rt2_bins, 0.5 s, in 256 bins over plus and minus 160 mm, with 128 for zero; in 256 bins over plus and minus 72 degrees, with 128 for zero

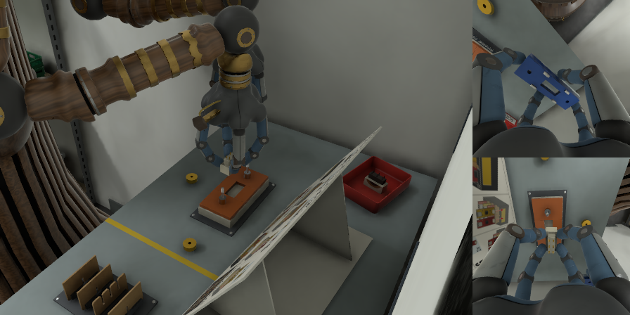R 415 -258 922, -1 0 -100, 3 100 0, 32, tips 0 -26 178, 26 1 178, 2 25 178, -26 -1 178. L 480 -30 911, 0 1 -100, -71 71 1, 43, tips 0 31 179, 78 0 179, 0 -31 179, -77 1 179. Base. Camera 246 -990 1485, 19 78 -60, 98 -22 2

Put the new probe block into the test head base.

0 134 128 93 128 128 131 232 128 128 128 128 127 127 127 129 127 128 129 127 128 128 128 128 128 128 219 128 128 128 128 128 128 128 128 128 128 128 128 128 128 128
